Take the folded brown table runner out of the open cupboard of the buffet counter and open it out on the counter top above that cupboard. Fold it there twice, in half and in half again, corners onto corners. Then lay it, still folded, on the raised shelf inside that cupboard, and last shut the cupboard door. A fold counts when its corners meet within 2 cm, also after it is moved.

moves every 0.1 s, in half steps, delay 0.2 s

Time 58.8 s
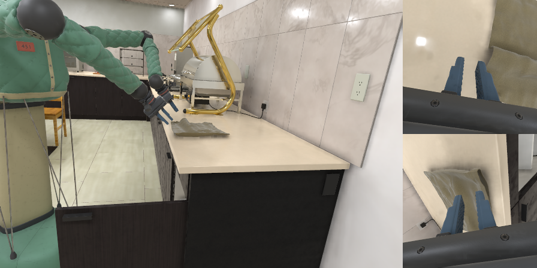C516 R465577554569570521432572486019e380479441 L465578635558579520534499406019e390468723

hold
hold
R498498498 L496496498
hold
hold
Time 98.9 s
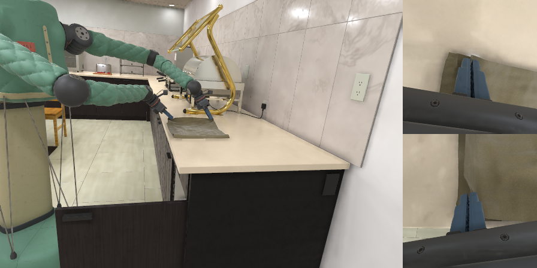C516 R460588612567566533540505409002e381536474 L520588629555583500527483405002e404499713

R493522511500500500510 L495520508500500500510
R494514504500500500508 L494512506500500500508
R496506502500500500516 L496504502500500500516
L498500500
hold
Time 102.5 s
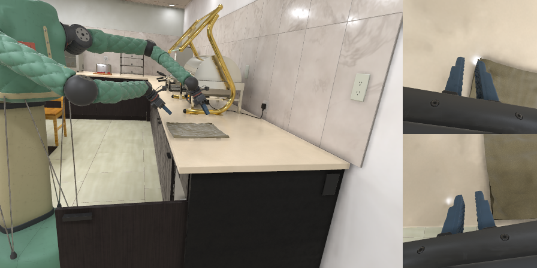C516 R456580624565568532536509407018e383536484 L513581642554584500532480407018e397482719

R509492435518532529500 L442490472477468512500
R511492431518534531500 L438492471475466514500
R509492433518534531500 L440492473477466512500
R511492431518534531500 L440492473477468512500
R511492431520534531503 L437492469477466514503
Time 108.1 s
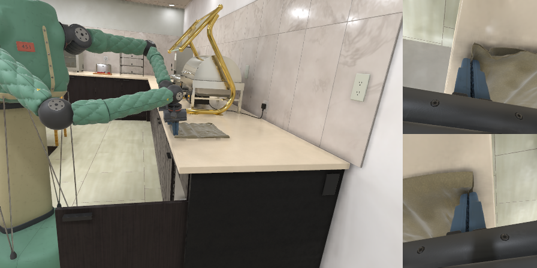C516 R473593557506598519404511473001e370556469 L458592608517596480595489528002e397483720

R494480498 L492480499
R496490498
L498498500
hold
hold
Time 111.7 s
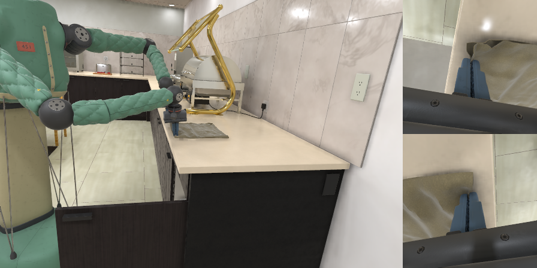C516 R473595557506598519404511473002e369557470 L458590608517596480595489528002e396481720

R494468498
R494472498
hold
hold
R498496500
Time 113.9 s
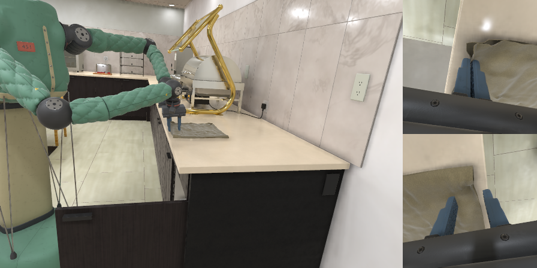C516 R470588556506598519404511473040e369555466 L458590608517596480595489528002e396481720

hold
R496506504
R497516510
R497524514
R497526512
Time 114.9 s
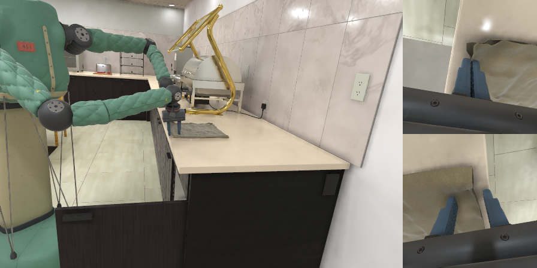C516 R470595558506598519404511473036e368558469 L458590608517596480595489528002e396481720

R504506502500500500492
R506506502
R510506503502500498492
R512506503
R510504503502500498495
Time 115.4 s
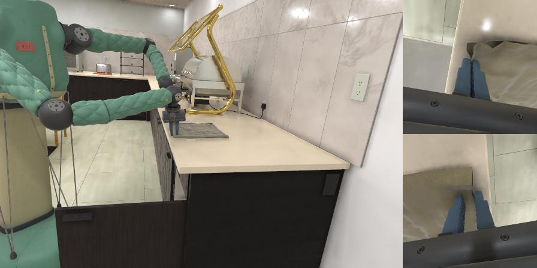C516 R471596558505598519404510473009e369557470 L457590608517596480595489528002e396481720

R510504503
R508504503
R504504502
R502504500
hold
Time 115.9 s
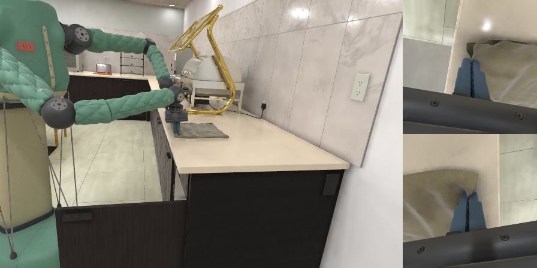C516 R474595560506598520404511473002e370556472 L458590608517596479595489528002e396481720

R498498498
R494486498
R492472499
R490466497
R490472497
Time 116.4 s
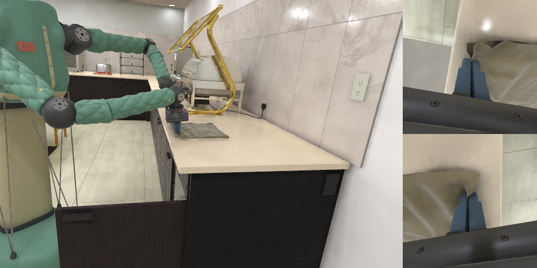C516 R474593559506598520404511473002e371556472 L458590608517596480595489528002e396481720

R492482499
hold
hold
hold
hold
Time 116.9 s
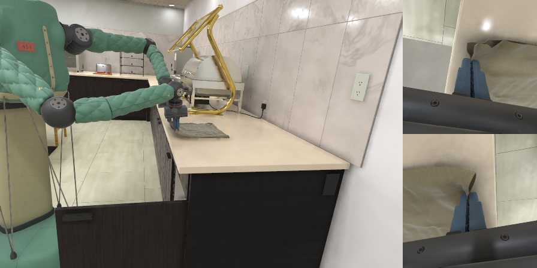C516 R473590559506598520404511473002e371555470 L458590608517596480595489528002e396481720

hold
hold
R490496497 L488496497
R480496496 L480496496
R467496492 L467496492
R455496489 L455496489
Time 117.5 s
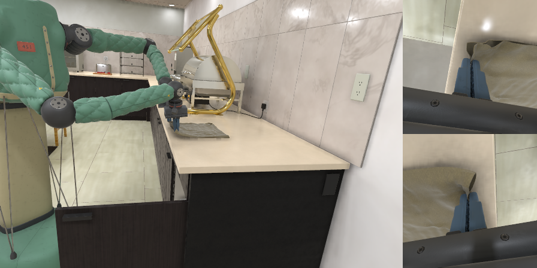C516 R471590559506598520404511473002e370556469 L456590608517596479595489528002e396480720

R449498488 L447496486
R447496488 L447494486
R451492488 L451492488
R461488493500500498500 L459488491
R482474497502500494500 L480474496502500498500
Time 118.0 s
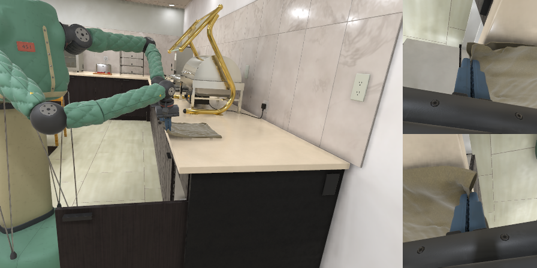C516 R459589556507598520404512473002e364561461 L443589604517596480595489528002e394478721

R502460504503500490500 L504460502502500496500e492496505
R525448508505500486500 L527446508502500494500
R539444511505500484500 L541442511502500494500
R547444512505500484500 L549446514502500494500
R553450516505500484500 L557452516502500494500
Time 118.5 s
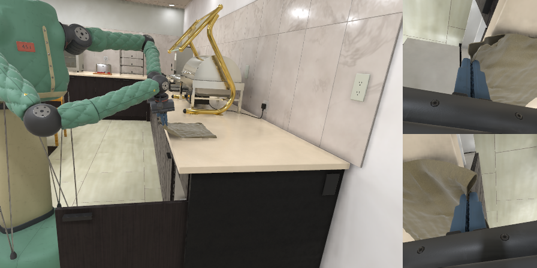C516 R462579557517596522406522474002e365559459 L446578605521596481595485528002e391473722

R558460518503500486500 L564458517502500494500
R562468519503500488500 L566466519502500496500
R564474519503500488500 L568476519502500496500
R566482519503500486500 L570484519502500494500
R566490519505500486500 L570492519502500494500
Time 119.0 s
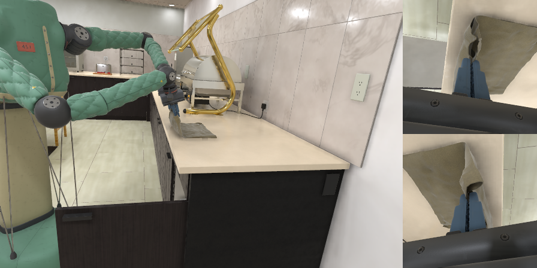C516 R477570561527593525409533474002e372551466 L462569610524595482594481527002e391472722

R566498519505500486500 L570500521502500494500
R564508519503500488500 L568510519
R560516517503500488500 L565518517502500496500
R553526516503500486500 L559526515502500494500
R543532513503502486500 L547532512502500494500
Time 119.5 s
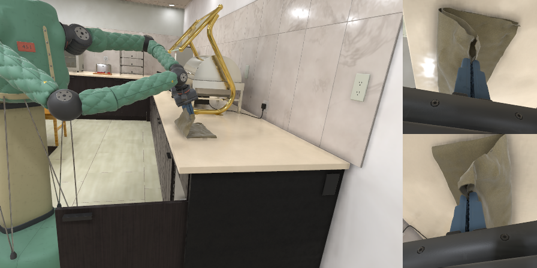C516 R497571567538588529414545475002e377547476 L484571616528595483594477527002e395479720

R527526510503502488500 L533528510
R514518505503500492500 L521520506502498496500
R504506502 L506506502
L498500500500500498500
R498496500500500498500
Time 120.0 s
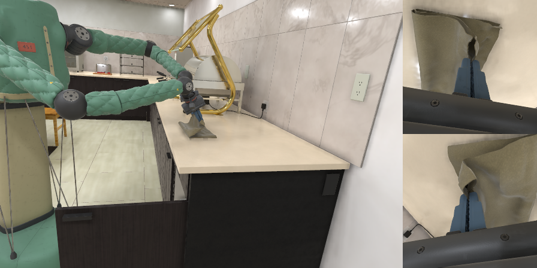C516 R505578570545584531418552477002e377549480 L492578618531594484593474527002e398484719

hold
hold
hold
R504502502 L504502500
R512508503 L512508503
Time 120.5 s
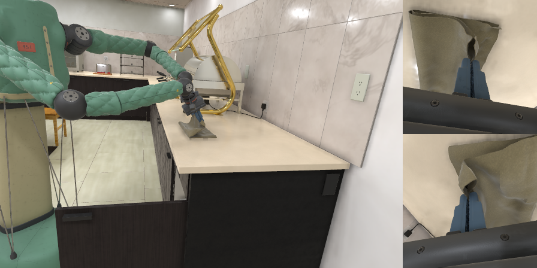C516 R505578570546584531418553477002e377549481 L492578618531594484593474527002e398484719

R522518504 L523518506
R531526506 L531526510
R535530507 L535530511
R535530509 L535532511
R529528506e522464550 L529528508
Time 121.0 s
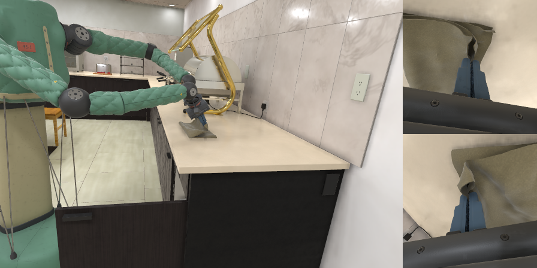C516 R513584572545584531418553477002e379547488 L500585620531594483593474527002e401490717

R519524507500500500504e521458540 L518524505500500500510
R512518501e517464535 L512518503500500500505
R506512502500500498509e513476533 L506514502500500498504
Re508484529 L500506500
L498500500
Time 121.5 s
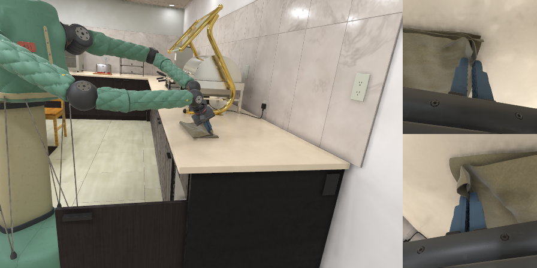C516 R519592573545584531418553477012e382541493 L505592622531594483593474527010e403496715

L498496500
hold
Re510482525
Re515470517
Re517466515
R498494498500500500507e512472519 L498494500502500500506
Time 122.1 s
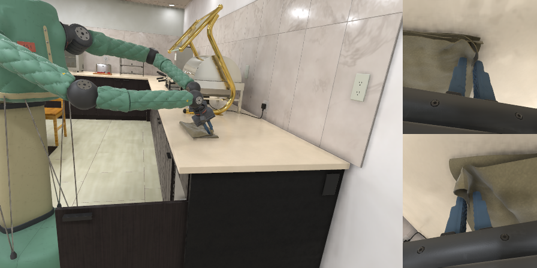C516 R519592573546584530419553477012e383538491 L506593622531594483593474527012e403496714

R498492498e510482527
R502492502502500498500e507492534 L500494500500500500500
R510492505504500494500 L508494503
R519492507503500490497 L516494505
R527494508503500486500 L525494508
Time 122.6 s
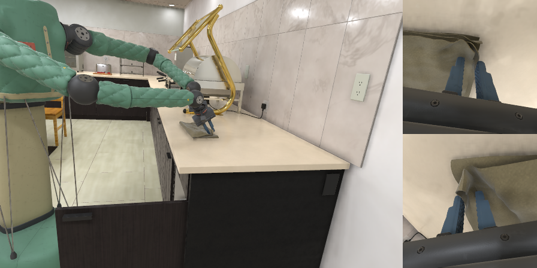C516 R520591573547583531419554477019e385535491 L506592622531594484593474526018e403497714

R529488506505500486500e510480545 L525488510
R524476498505500488500e512470531 L517476511
R515456489503500488500 L505460514
R505444482501502490500 L495444518
R498438478502502494500 L489438519
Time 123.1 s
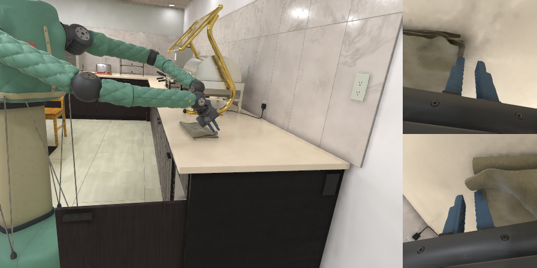C516 R528587574556575534427565479016e386531491 L512588625531594484593474526018e404496714

R497450482502500496503 L489452515
R497472490 L493472509
R498488496 L498488504
hold
hold
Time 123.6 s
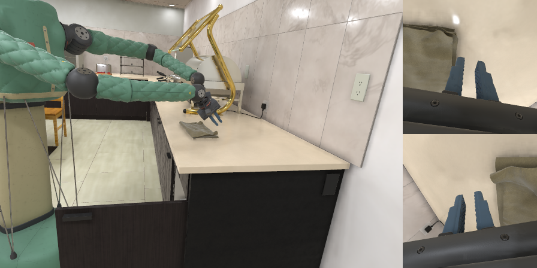C516 R528577570559573534429567480019e387528485 L511578629531594484593474526018e401490717

L496494498
hold
hold
hold
hold
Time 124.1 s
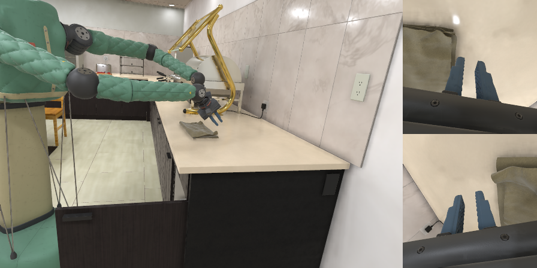C516 R528577570559573534429567480019e386528485 L511578629531594484593474526018e401489717

hold
hold
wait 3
R490498497498500504490 L490500497500500504491
R483502493495500512481 L481506491499500508482
R477510488492502521500 L471512486499500514500
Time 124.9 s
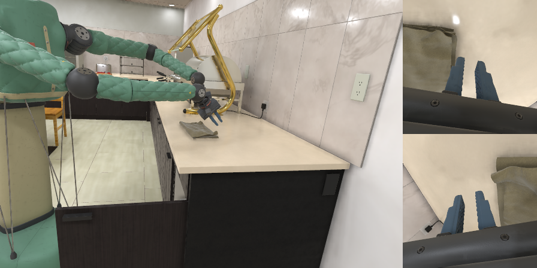C516 R528578570558574534428566480017e387528485 L510579629530594484593475526018e401490717

R473516486488502525500 L467518483499500518500
R475522486490502523500 L471526484499500516500
R479530490493502517500 L477532488499500512500
R486538495 L487536493
R494540498 L494536498500500502500
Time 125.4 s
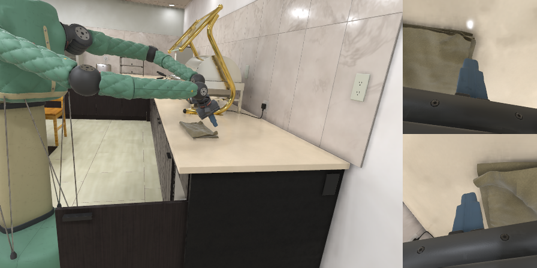C516 R523583567544585527417551477000e388526489 L504585625518597483596487527000e403494715

R496534498e502508548 L496530500
R496526498 L498524500
R496518496 L498516500
R494514498 L496512500
R496506500500500500500
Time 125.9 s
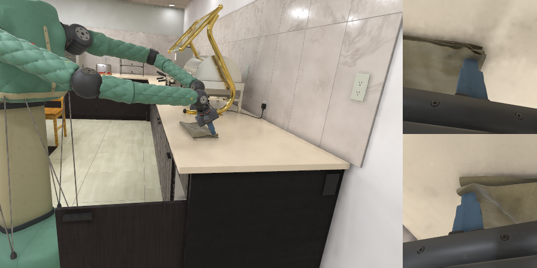C516 R523593567543586526416549476000e387529492 L504594625516597483596489527000e404498713

L496500498
L498502498
R496498498 L500498500
R496484498 L502484500
R498468500 L504468500
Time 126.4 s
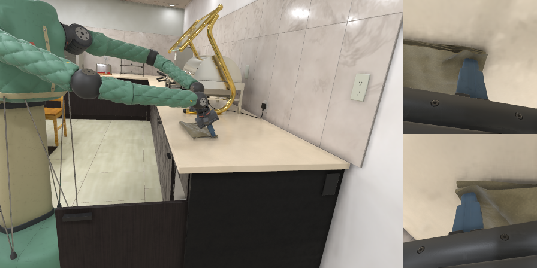C516 R522594567543586526416549476000e387530492 L503595625516597483596489527000e404499713

R496448500 L508450501
R494436498 L508440501
R494444496 L506446502
R496462498 L502464502
R498480500 L500480500
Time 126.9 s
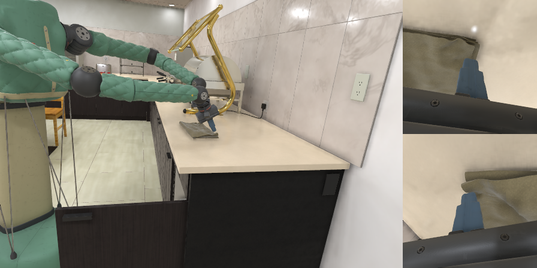C516 R522584567543586526416549476000e388526488 L506585625516597483596489527000e404495714

hold
R496496502 L498498500
hold
hold
hold
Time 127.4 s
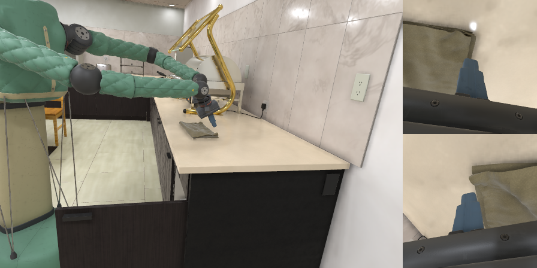C516 R523581567543587526416549476000e388525489 L506582626516597483596489527000e403495714

R494494498
R494494498 L498494498
hold
hold
hold
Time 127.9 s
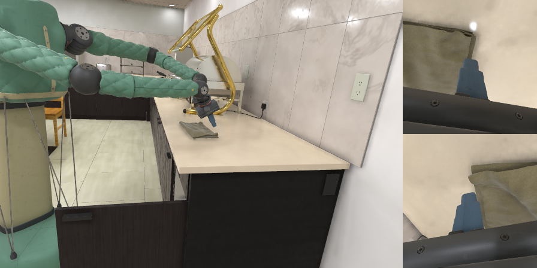C516 R522581567543586526416549476000e388525488 L506582625516597483596489527000e403495714

R504504496498504494500 L494496498502500502513
R512514493493508488500e505496540 L492496499504498502525
R519524492491510483500 L490496497508498503500
R521528492488510479500 L486496495512498505517
R512530493491506485500 L482496495515498507500
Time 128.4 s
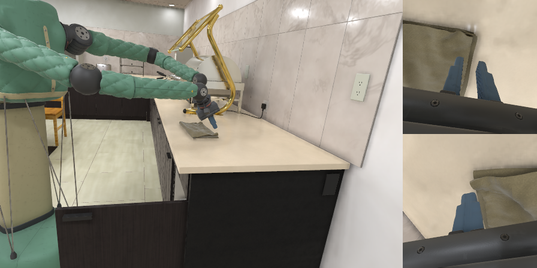C516 R525585566550584521419554478000e388525489 L505582625514598486596490527025e404496714

R504524496 L479496494517498509512
R498522496500502498500 L477494494519498509500e526534474
R496520498 L477494494519498509513e526532474
R494514498 L479494494519498509500
R494506500 L479496492517496509512
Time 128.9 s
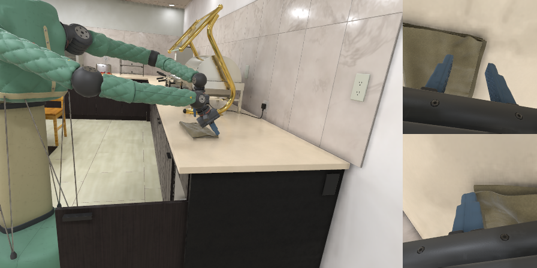C516 R528593565557581516422559479000e387528492 L500582624507600502596493528063e408500710

L477494494517496509500
L477494494519498509513
R496494498 L479494494519498509500
R496490498 L479494494517498509512
R492476499 L479494492519498509500
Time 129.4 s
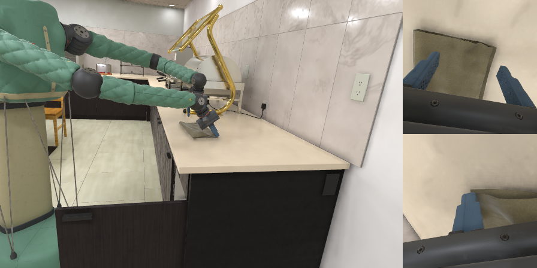C516 R528594565557581516422559479000e387529492 L495581622498598518596496529088e412506705

R486460497 L479494494519496509500
R477444494 L479494494517498509500
R471438492e504476480 L482492495513498507500
R471444494 L486494495510498505500
R480460496 L492496497
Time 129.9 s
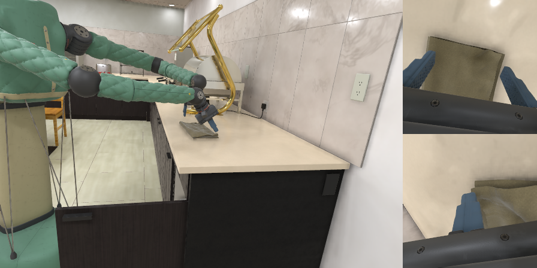C516 R523582564557581516422559479000e387525484 L490581620489594533595500531100e417511700

R488478499 L496498500502500502500
hold
L496496500
hold
R494496496 L496496498
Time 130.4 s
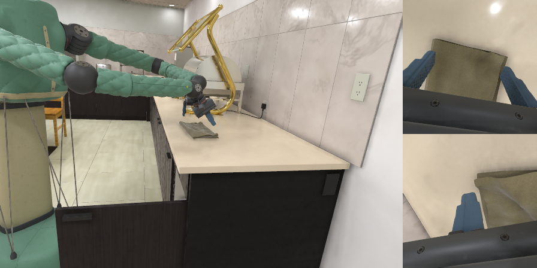C516 R522579564556581516422559479000e388523480 L490581620488593535595500531100e417512699

R489492487 L498506498
R482490475502502502500 L498518498
R471484456504506506500 L496530498502500498500
R459480439507508508500 L496538498
R450476422511508507500 L498534498
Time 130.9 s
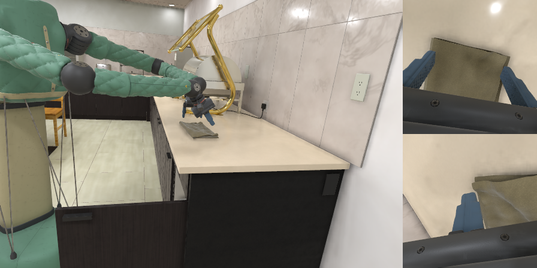C516 R517577557555582516420557482000e386523473 L490586620489593536595499531100e417514698

R443472410511508509500e471506416 L498528500
R439472408511510511500e470504420 L496522500500500500500
R439470408511510511500e466504422 L496522500500500500491
R441472410511510511500e462506427 L498514500
R441472408511510511500e458506427 L498508500500500500478
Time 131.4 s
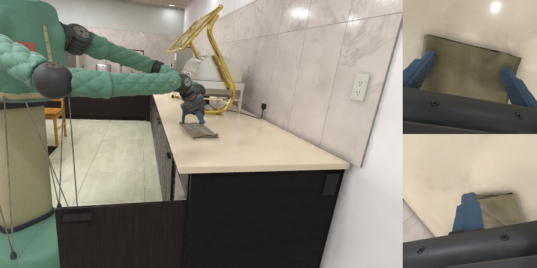C516 R502570533549585519414551495000e376524446 L490594620489593536595500532100e418517697

R441472410511510511500e457506431
R439472406511510511500e455504431 L498500500500500500490
R441472406511510511500e451502432 L498502502500500500490
R441472406511510511500 L498500500500500498490
R441474408511510511500 L498500500500500498490
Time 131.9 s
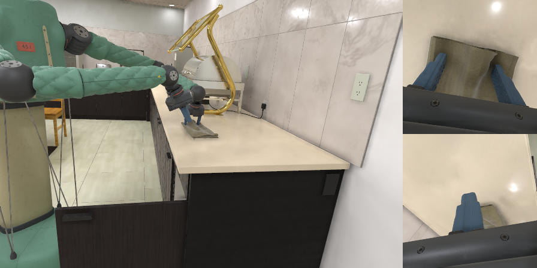C516 R486563508543587523410542508000e362525423 L490595620488593536595500532060e418518697

R441476408511510511500 L498502500500500500490
R441480408511510511500 L498502500500500500490
R441484406509512511500e446496448 L496500502500500500490
R441486406509512511500 L496500502500500500490
R439488406507510513500 L498502500500500500490
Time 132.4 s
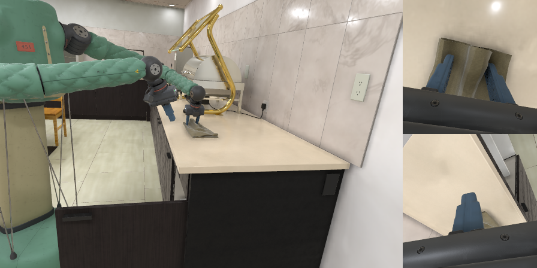C516 R471558483537589527408532522000e344525405 L490595620488593536595500532039e418518697

R436492405507510513500 L498500500500500500490
R439490406509512513500 L496500500500500500490
R438492404509512513500e441494460 L496502500500500500490
R439490406507510512500 L498502500500500500490
R439490406507510512500 L498500502500500500490
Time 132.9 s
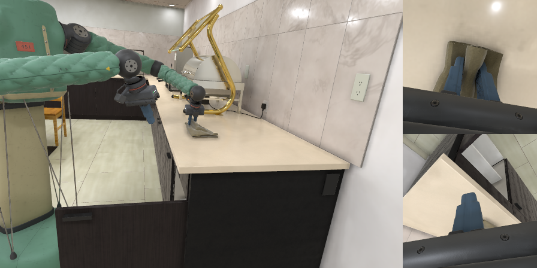C516 R455556457529590531408519534000e325523391 L490595620488593536595500532011e418518697

R439492406507512513500 L496500502500500498495
R441490406507512513500 L496500500500500498495
R441490410507510512500e448488474 L498498500
R446492418507510510500e454488477 L498486502
R452492427507508510500e465492485 L498470502
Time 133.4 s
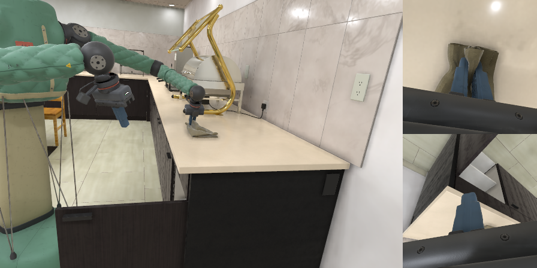C516 R440555434523591534410507543000e306521381 L490595620489593536595499532008e417517697

R466494448505506508500 L498454500
R477494468502504504500 L496448500
R487498485 L496456500
L498466500
R498498500 L498482498
